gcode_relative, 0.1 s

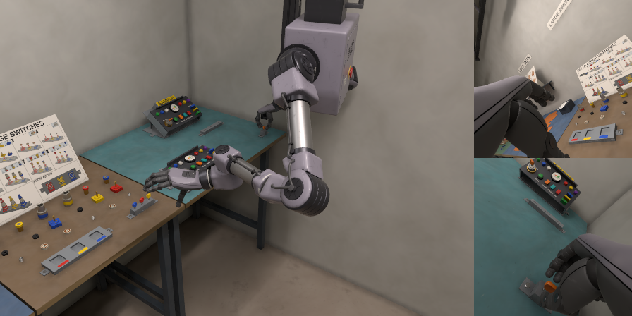R 347 -577 47, 6 -2 -100, 98 -17 6, 22, tips 15 28 124, 22 65 126, 5 65 125, -11 40 66, -27 38 60. L 378 374 228, 60 22 -77, -72 -26 -64, 96, tips 15 12 123, 26 -105 124, 5 -106 125, -16 -106 122, -40 -102 103. Base. Camera -217 1328 981, 30 -82 -49, -94 -35 1

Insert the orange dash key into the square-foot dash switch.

T1 G91 G1 X0.0 Y0.0 Z0.0 A0.0 B0.0 C0.0 S15.4
T1 M100 (thumb) 0.0 1.5 0.0
T1 M100 (index) 0.8 -1.4 0.1
